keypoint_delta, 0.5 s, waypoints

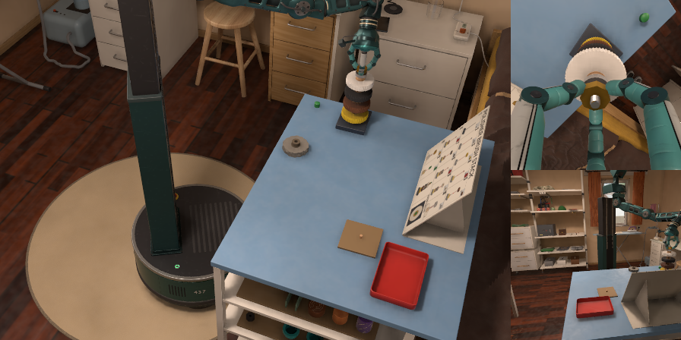R 389 1294 1818, 0 100 0, 20 0 98, 30, tips 0 -23 152, 20 11 152, -21 12 152. Base. Camera 1545, 1 70 71, 100 -1 0

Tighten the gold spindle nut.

R500499498508501497492500507t500499500i500500501m499501500 B500500500
